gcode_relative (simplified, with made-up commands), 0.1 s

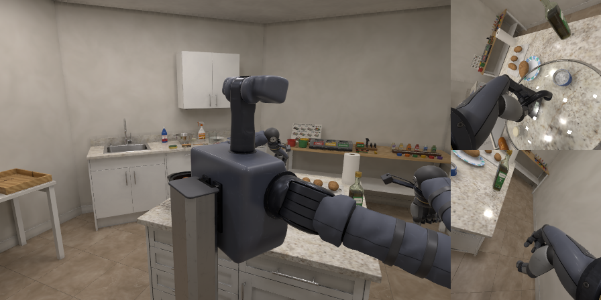R 521 -290 288, 0 -1 -100, 97 26 0, 22, tips 15 21 124, 15 73 126, 7 43 74, -10 40 66, -21 39 59. L 569 375 303, -8 25 -97, -100 -5 7, 4, tips 15 -37 124, 23 -55 125, 6 -58 125, -10 -42 56, -22 -42 51. Base. Camera -394 -588 715, 53 81 -22, 84 -55 0

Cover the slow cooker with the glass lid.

T1 G91 G1 X0.0 Y0.0 Z0.0 A0.0 B0.0 C0.0 S21.9
T2 G91 G1 X-10.5 Y21.4 Z0.2 A0.3 B-0.1 C1.9 S0.0
